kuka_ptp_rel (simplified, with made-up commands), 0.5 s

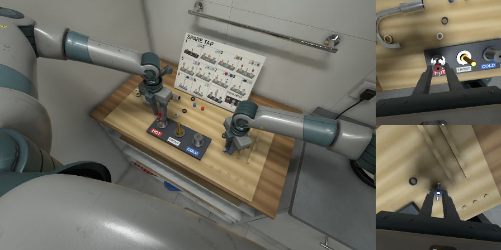R joints 67 17 -99 101 -115 79 -45, 500 -2 39, 0 0 -100, -73 -69 0, 23. L joints 87 59 -113 116 76 -68 55, 497 339 117, 0 0 -100, -10 -100 0, 37. Torso joints 827. Base. Head 24 56. Camera 120 31 739, 50 23 -83, 41 -91 0

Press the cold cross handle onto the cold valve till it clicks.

R: PTP_REL {A1 3.74, A2 -1.79, A3 1.09, A4 2.27, A5 3.87, A6 2.67, A7 -4.24}
R: GRIP(9.9)
L: PTP_REL {A1 2.15, A2 -2.58, A3 2.09, A4 -2.59, A5 3.99, A6 -2.48, A7 -1.28}
